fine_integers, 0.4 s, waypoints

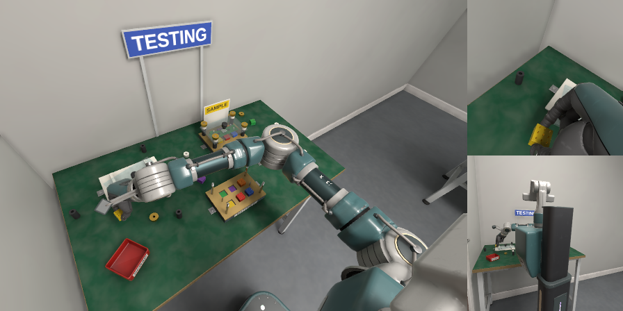R 617 143 872, -2 31 -95, 100 5 0, 9, tips 15 29 124, 15 63 125, 6 43 64, -10 40 58, -21 41 52. Base. Camera 245 173 1460, 39 -54 -75, -73 -68 12
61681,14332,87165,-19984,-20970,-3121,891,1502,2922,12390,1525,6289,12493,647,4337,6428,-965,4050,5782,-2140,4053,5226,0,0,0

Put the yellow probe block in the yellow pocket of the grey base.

55900,5496,88698,-20519,-20275,-3090,0,1674,4416,11982,1734,4897,12048,647,4479,6267,-1012,4178,5654,-2123,4103,5170,-5,2,-1
